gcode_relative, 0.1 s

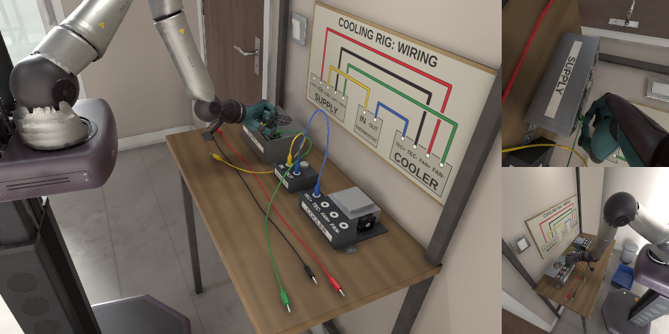R 588 171 102, 78 -38 -50, 44 90 0, 0, tips 17 38 106, 20 50 107, 7 44 69, -10 41 61, -22 40 55. Base. Camera 269 -743 660, 20 79 -58, 97 -25 0

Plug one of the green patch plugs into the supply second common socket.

G4 P0
